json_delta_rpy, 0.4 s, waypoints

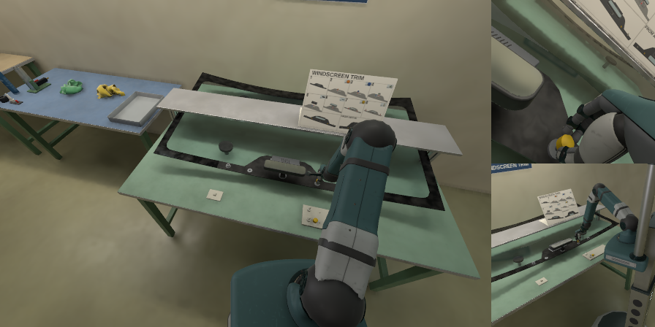R 591 -240 902, 1 2 -100, 89 -46 0, 15, tips 15 32 124, 24 61 125, 6 62 124. Base. Camera 17 169 1749, 64 -3 -77, -5 -100 0

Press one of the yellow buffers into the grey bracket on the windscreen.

{"arm": {"position": {"x": -0.9, "y": 0.2, "z": -10.8}, "rotation": {"roll": 0.1, "pitch": 0.0, "yaw": -0.1}, "grip": 0.00, "thumb": {"thumb_x": 1.1, "thumb_y": 9.5, "thumb_z": -2.6}, "index": {"index_x": -1.0, "index_y": -5.6, "index_z": -1.8}, "middle": {"middle_x": 0.2, "middle_y": -2.7, "middle_z": -1.0}}, "base": {"forward": 0.1, "left": 0.0, "turn_left": 0.0}}
